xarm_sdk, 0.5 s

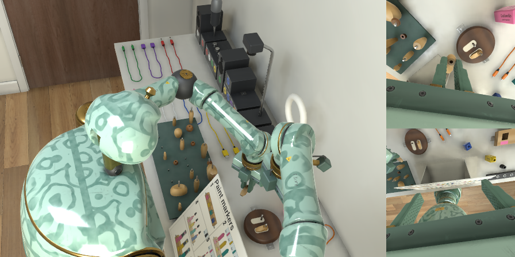R 411 -131 456, 0 0 -100, 0 -100 0, 110. L 490 116 162, 0 0 -100, 51 -86 0, 15. Base. Camera 1 -618 1322, 26 64 -72, 94 -33 4
right.set_servo_cartesian([411.2, -130.6, 455.6, 179.9, 0.2, 0.1])
right.set_gripper_position(850)
left.set_servo_cartesian([489.9, 115.7, 162.1, -179.8, 0.1, 30.9])
left.set_gripper_position(113)
base.move(0.0, 0.0, 0.0)

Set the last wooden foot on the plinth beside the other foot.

right.set_servo_cartesian([411.3, -130.9, 455.4, 179.9, 0.2, 0.1])
left.set_servo_cartesian([516.2, 82.4, 129.5, -179.9, -0.3, 9.0])
left.set_gripper_position(0)
base.move(0.2, -0.1, 0.0)
